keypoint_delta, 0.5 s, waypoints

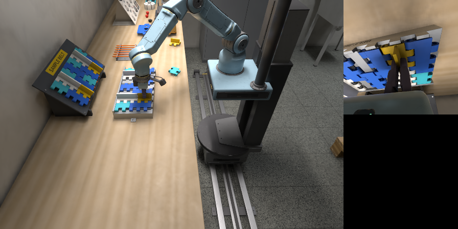R -135 665 849, -1 100 -1, 2 -1 -100, 5. Base. Camera 738, -1 68 73, 100 1 0

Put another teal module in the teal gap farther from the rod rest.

R500500500499501567501499433 B500500500
